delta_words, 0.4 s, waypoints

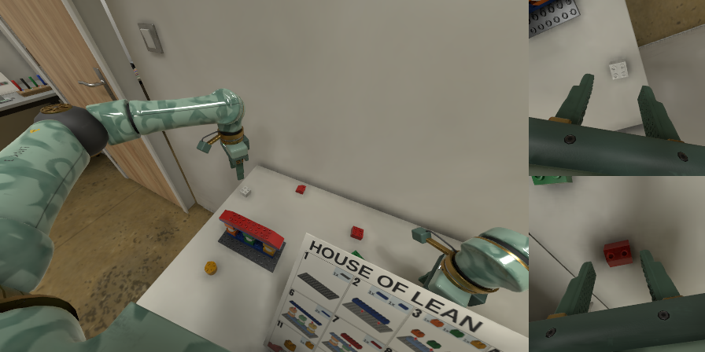R 376 495 102, 0 100 0, 78 0 62, 52. L -90 398 418, 0 100 -1, -47 1 88, 52. Base. Camera 1302, 0 71 70, 100 0 0

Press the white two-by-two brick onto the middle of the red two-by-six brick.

R right 0 L right 20 down 92 away 19 tipaway 1 ccw 25 B500500500
